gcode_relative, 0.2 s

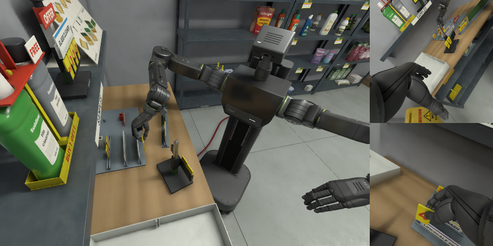R 557 -285 1016, 20 27 -94, 83 -55 2, 0, tips 13 32 104, 20 44 105, 5 44 104, -8 34 49, -18 33 45. L 482 340 1147, 0 0 -100, -55 84 0, 81, tips 13 10 103, 18 -89 104, 3 -90 105, -11 -90 102, -24 -88 86. Base. Camera 885 118 1609, -61 -37 -70, -58 81 7

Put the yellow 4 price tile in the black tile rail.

T1 G91 G1 X-35.2 Y32.9 Z10.4 A-0.9 B0.7 C1.9 S0.5
T2 G91 G1 X0.0 Y0.3 Z-0.1
